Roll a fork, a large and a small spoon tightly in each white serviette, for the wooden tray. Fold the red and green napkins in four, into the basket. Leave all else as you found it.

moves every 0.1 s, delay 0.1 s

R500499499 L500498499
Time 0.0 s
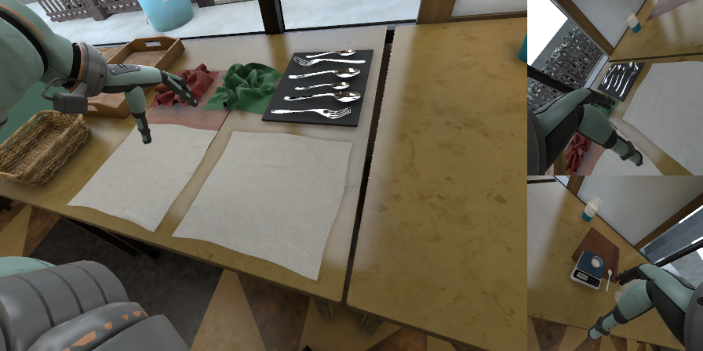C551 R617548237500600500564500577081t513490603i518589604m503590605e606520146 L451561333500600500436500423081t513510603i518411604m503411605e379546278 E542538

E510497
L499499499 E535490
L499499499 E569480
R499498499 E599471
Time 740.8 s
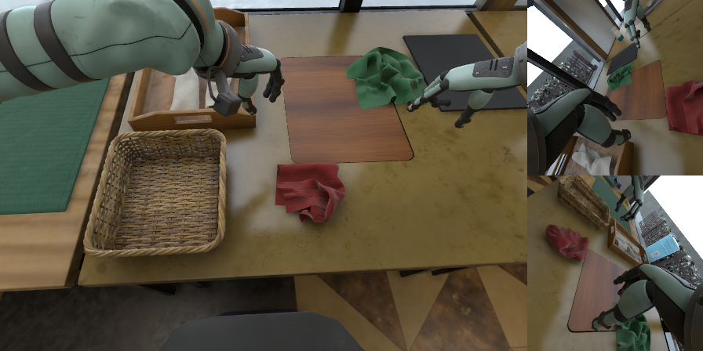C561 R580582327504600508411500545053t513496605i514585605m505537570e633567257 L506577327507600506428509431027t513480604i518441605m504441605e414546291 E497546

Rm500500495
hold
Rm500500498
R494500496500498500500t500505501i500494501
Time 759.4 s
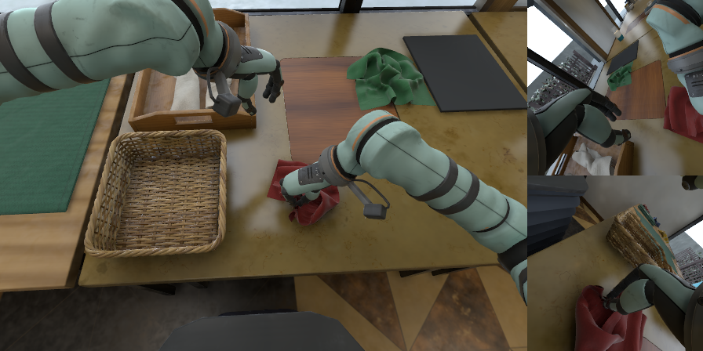C561 R523614300502600500400502505000t513531605i514542605m505538552e607593272 L506577328507600506428509431027t513480604i518441605m504441605e415546291 E497546

R500494499
hold
hold
R503492500
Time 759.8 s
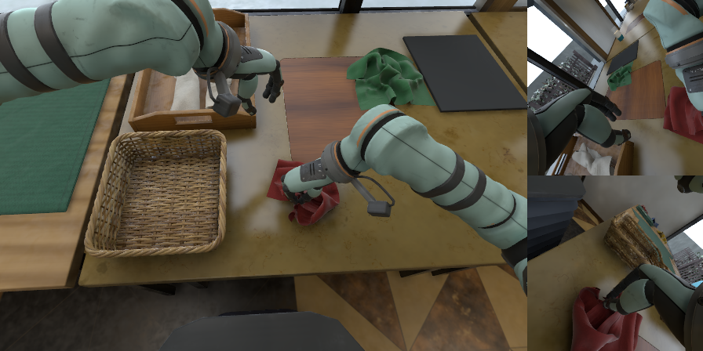C561 R523612300502600500400502505000t513531605i514542605m505538552e608592273 L506577328507600506428509431027t513480604i518441605m504441605e415546291 E497546

R507486500
R508484500
R507484501
R507484501500500499500
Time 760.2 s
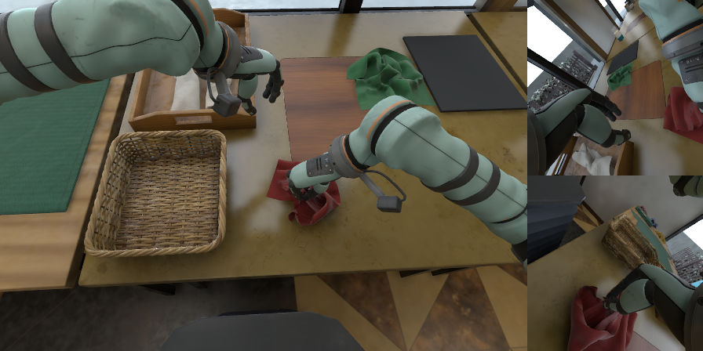C561 R526607300502600500400502505000t513531605i514542605m505538552e611587274 L506577328507600506428509431027t513480604i518441605m504441605e415546291 E497546

R507484501e504491504
R507484501
R508484500
R512487500501500500500
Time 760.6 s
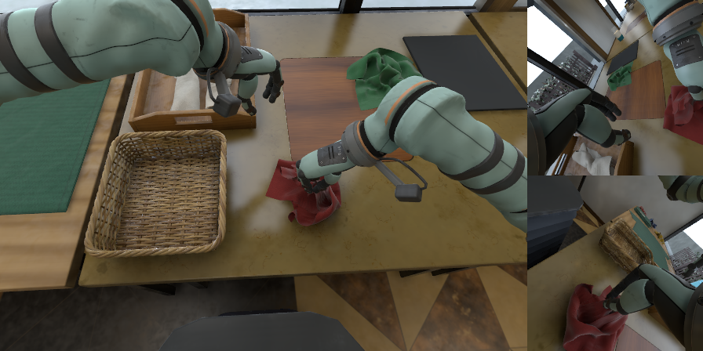C561 R529600301503600500400503505000t513531605i514542605m505538552e614582276 L506578328507600506428509431027t513480604i518441605m504441605e415546291 E497546

R515489501
R516490501500501501500
R516491500
R517491500500501501500
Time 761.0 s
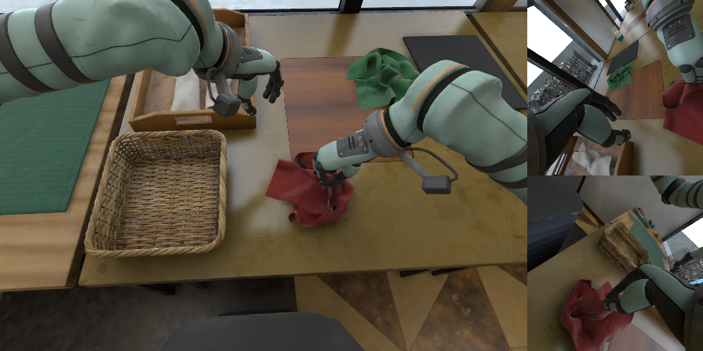C561 R536596302502600501400502505000t512531605i514542605m505538552e619578272 L506578328507600506428509431027t513480604i518441605m504441605e414546291 E497546

R517490501
R516490501500501500500e509496492
R516491500500502501500
R517496500
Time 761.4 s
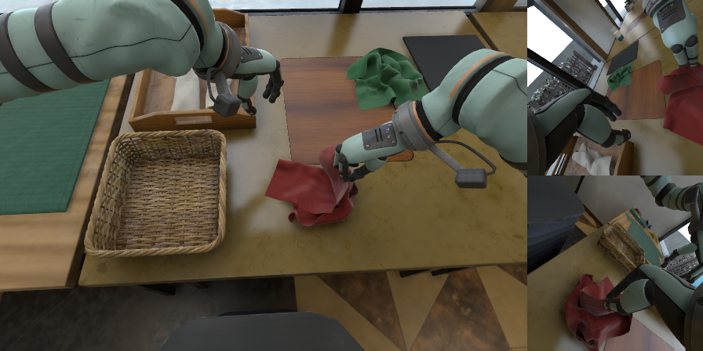C561 R543592303500600501400500507000t512531605i514542605m505538552e624575267 L506577328507600506428509431027t513480604i518441605m504441605e414546291 E497546

R517501500500501502500
R517503499500501502500
R517503499500501502500
R516503499500501502500
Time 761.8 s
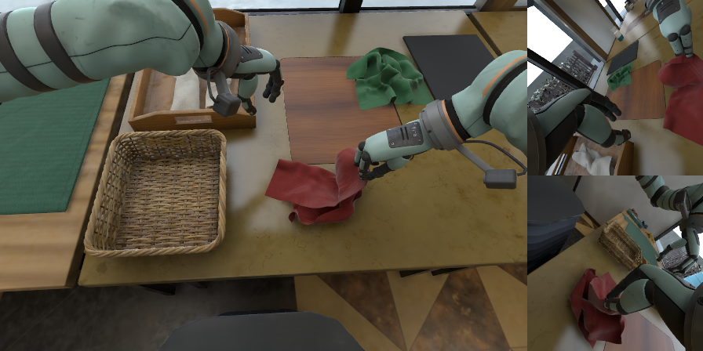C561 R551593303497600500400497509000t512531605i514542605m505538552e629575260 L506577328507600506428509431027t513480604i518441605m504441605e414546291 E497546

R516503499501501502500
R517502499501501502500
R516503499500501502500
R514507498500501501500e501509486
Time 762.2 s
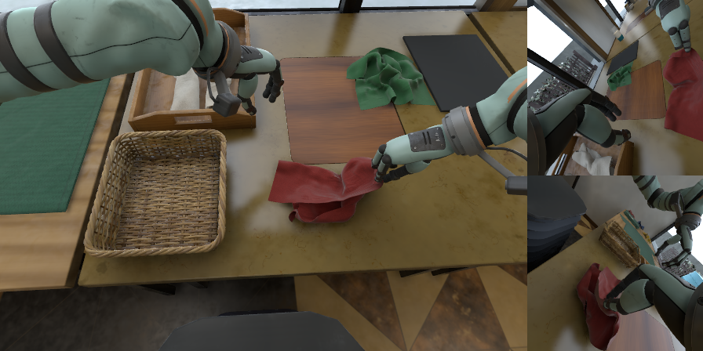C561 R559595303493600501401493510000t512531605i514542605m505538552e632577252 L506577328507600506428509431027t513480604i518441605m504441605e414546291 E497546

R513511498500501501500
R513513499500500502500
R512513498501500502500
R512513498501500502500
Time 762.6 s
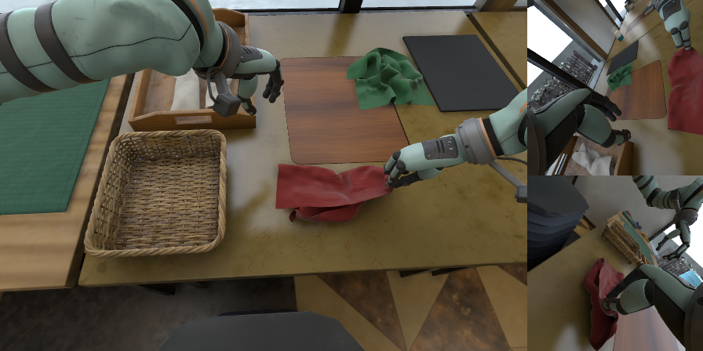C561 R565600303490600501401490511000t512531605i514542605m505538552e631582245 L506577328507600506428509431027t513480604i518441605m504441605e414546291 E497546

R512512498
R512512498500500501500
R511512498500500502500
R507507499
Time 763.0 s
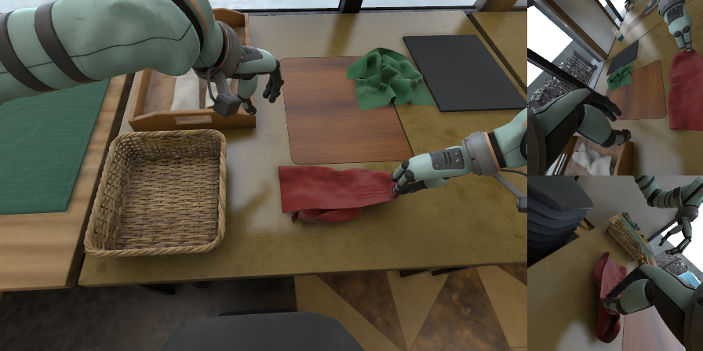C561 R570606302487599502401487511000t512531605i514542605m505538552e631585239 L506577328507600506428509431027t513480604i518441605m504441605e414546291 E497546

R502501499
hold
hold
hold
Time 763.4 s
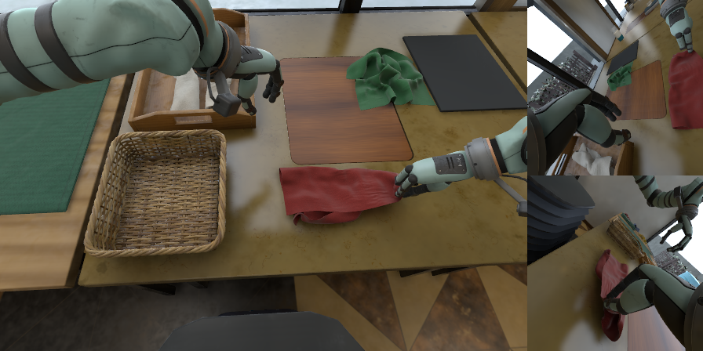C561 R571608302487599502402486511000t512531605i514542605m505538552e631585239 L506577328506600506428509431027t513480604i518441605m504441605e414546291 E497546

hold
R499498499
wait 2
R500501499500500498500
R502503499500500495500
R503504499499500494500
R503505498499500494500
